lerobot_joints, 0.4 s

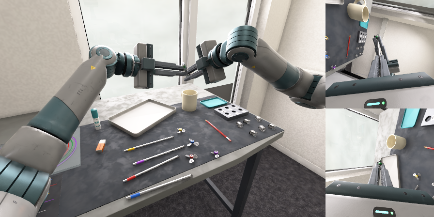R joints 50 45 -43 133 -158 96 -29, 669 -274 222, 85 -8 -52, -52 8 -85, 11. L joints 61 9 -49 82 -73 59 64, 620 -205 264, -17 -96 -22, 35 -27 90, 7. Torso joints 690. Camera 197 164 409, 74 -49 -46, -57 -82 -3
{"right_j1.pos": 50.3, "right_j2.pos": 45.2, "right_j3.pos": -42.9, "right_j4.pos": 132.8, "right_j5.pos": -157.9, "right_j6.pos": 96.3, "right_j7.pos": -28.8, "right_grip.pos": 8, "left_j1.pos": 60.7, "left_j2.pos": 8.6, "left_j3.pos": -49.2, "left_j4.pos": 82.3, "left_j5.pos": -73.2, "left_j6.pos": 59.5, "left_j7.pos": 64.4, "left_grip.pos": 5, "t1.pos": 689.7}

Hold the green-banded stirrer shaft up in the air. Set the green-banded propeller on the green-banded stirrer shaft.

{"right_j1.pos": 51.0, "right_j2.pos": 44.4, "right_j3.pos": -43.1, "right_j4.pos": 133.7, "right_j5.pos": -157.9, "right_j6.pos": 98.0, "right_j7.pos": -28.5, "right_grip.pos": 0, "left_j1.pos": 60.7, "left_j2.pos": 8.6, "left_j3.pos": -49.2, "left_j4.pos": 82.3, "left_j5.pos": -73.2, "left_j6.pos": 59.5, "left_j7.pos": 64.5, "left_grip.pos": 0, "t1.pos": 689.7}
